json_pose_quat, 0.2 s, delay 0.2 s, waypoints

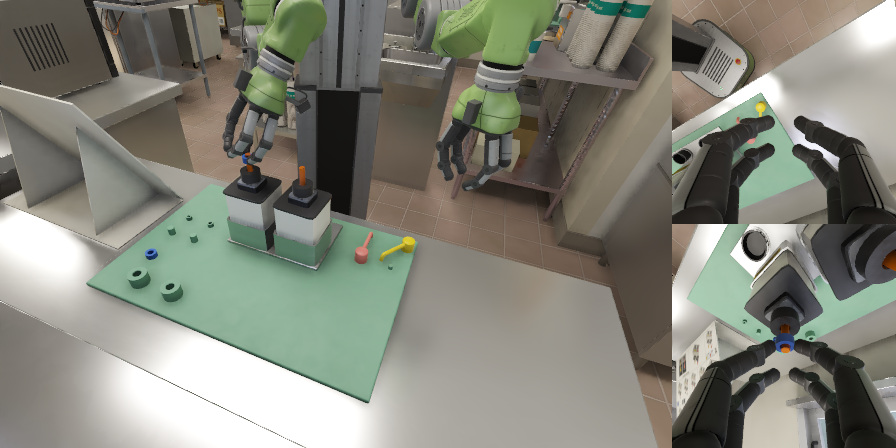R 443 -188 1046, 24 -44 -86, 88 48 1, 18, tips 18 -16 147, 18 18 147, -18 13 146, -18 -13 146. L 512 214 1052, 0 0 -100, 79 61 0, 21, tips 18 18 147, 18 -18 146, -18 -18 147, -18 18 147. Base. Camera 1013 -21 1353, -77 2 -64, 0 100 4
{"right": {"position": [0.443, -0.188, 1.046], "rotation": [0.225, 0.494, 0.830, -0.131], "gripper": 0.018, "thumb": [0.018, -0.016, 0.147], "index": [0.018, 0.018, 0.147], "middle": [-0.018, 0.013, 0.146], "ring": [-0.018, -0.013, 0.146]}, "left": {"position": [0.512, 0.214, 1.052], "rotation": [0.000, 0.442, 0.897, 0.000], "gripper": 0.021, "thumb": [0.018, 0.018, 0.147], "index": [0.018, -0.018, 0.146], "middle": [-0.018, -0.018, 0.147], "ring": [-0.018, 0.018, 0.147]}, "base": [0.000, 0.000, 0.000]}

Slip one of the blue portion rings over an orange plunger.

{"right": {"position": [0.443, -0.187, 1.028], "rotation": [0.224, 0.498, 0.827, -0.131], "gripper": 0.003, "thumb": [0.018, -0.014, 0.146], "index": [0.018, 0.016, 0.146], "middle": [-0.018, 0.012, 0.146]}, "left": {"position": [0.512, 0.213, 1.052], "rotation": [0.000, 0.442, 0.897, -0.001]}}
